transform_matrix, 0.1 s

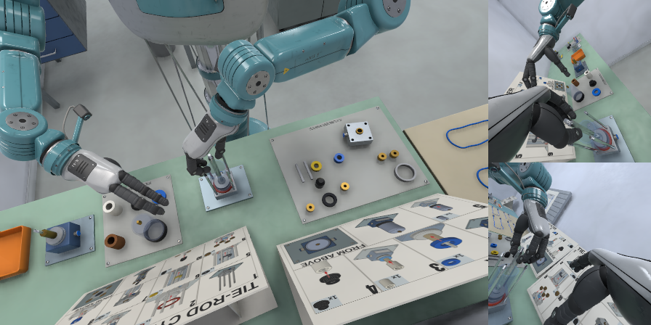R 524 -1 203, 4 47 -88, 44 78 44, 96, tips 15 -12 123, 21 106 124, 4 106 125. L 428 102 174, 0 0 -100, -70 71 0, 20, tips 16 -30 124, 21 -64 125, 4 -66 125. Base. Camera 658 256 669, -42 -15 -90, -14 99 -10
right matrix: -0.895 0.444 0.042 0.524 0.410 0.783 0.468 -0.001 0.175 0.436 -0.883 0.203; gripper: 0.096; thumb: 0.015 -0.012 0.123; index: 0.021 0.106 0.124; middle: 0.004 0.106 0.125
left matrix: -0.714 -0.700 -0.001 0.428 -0.700 0.714 0.001 0.102 0.000 0.001 -1.000 0.174; gripper: 0.020; thumb: 0.016 -0.030 0.124; index: 0.021 -0.064 0.125; middle: 0.004 -0.066 0.125
base: 0.000 0.000 0.000

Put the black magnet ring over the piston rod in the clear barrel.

left matrix: -0.714 -0.700 -0.001 0.428 -0.700 0.714 0.001 0.102 0.001 0.001 -1.000 0.174; gripper: 0.026; thumb: 0.015 -0.027 0.124; index: 0.021 -0.067 0.125; middle: 0.004 -0.068 0.125
